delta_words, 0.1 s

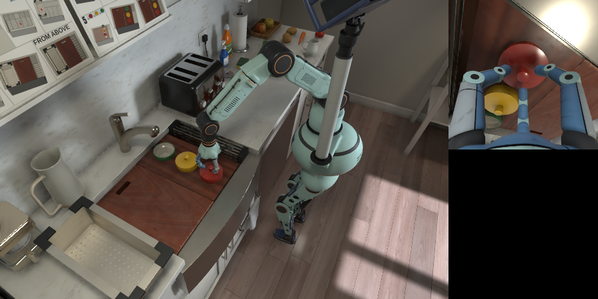R -71 1010 850, 1 100 0, -49 1 -87, 47, tips 0 -32 146, 26 15 146, -29 16 146. Base. Camera 1299, -1 73 69, 100 1 0

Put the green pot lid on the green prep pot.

R right 4 up 39 away 9 close 1t500500500i502501500m501500500
